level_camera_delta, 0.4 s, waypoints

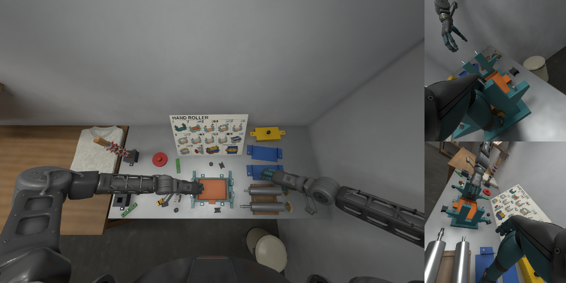R 295 720 65, 0 100 1, -85 0 53, 96, tips 15 -12 123, 21 106 124, 4 106 125, -13 107 122. L -102 852 31, 4 100 1, -100 4 3, 37, tips 15 -21 124, 21 -72 125, 4 -72 125, -13 -73 122. Base. Head 0 69. Camera 1722, 0 93 36, 100 0 0

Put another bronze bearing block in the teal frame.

Rt500500500i500500500r500500500 L484393495499460500500t500500500i500500500m500500500r500499500 B500500500
